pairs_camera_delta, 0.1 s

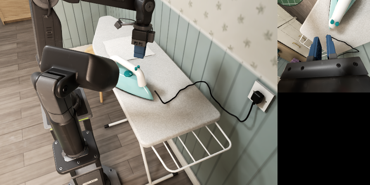R 4 -153 865, -10 83 54, 23 -51 83, 16. Camera 1599, 0 -72 -70

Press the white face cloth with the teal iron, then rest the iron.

position x=-6 y=-8 z=+60 rotation rx=-4.0 ry=+8.3 rz=+8.7 grip=-16
